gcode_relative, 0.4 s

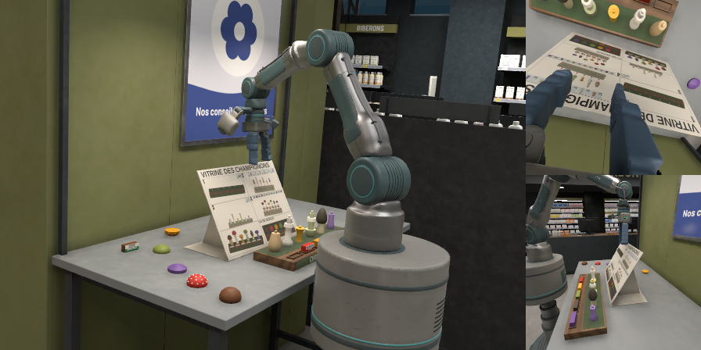R 542 -267 285, -6 1 -100, 15 99 0, 63. Base. Camera -337 1403 569, 44 -88 -17, -89 -46 7

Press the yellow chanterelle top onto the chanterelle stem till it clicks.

G91 G1 X77.9 Y42.9 Z24.4 A1.8 B-2.7 C3.6 S62.6
